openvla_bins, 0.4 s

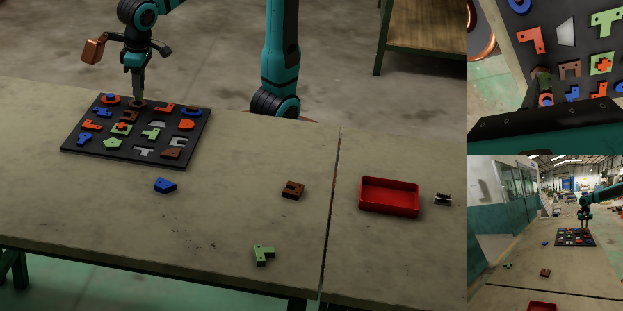R -262 -183 2005, -6 84 55, -18 53 -83, 23. Camera 1040, 6 -83 -55

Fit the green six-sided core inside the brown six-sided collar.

127 133 135 128 129 128 0
